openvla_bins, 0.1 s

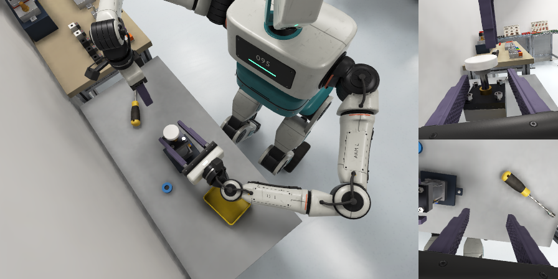R -211 -145 891, 9 37 92, -60 -72 35, 66. L -116 -19 886, -70 -63 32, 71 -68 20, 68. Base. Camera 961, -9 -37 -92

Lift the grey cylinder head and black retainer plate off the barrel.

128 128 128 128 128 128 131 127 129 127 129 131 134 135 128 128 128
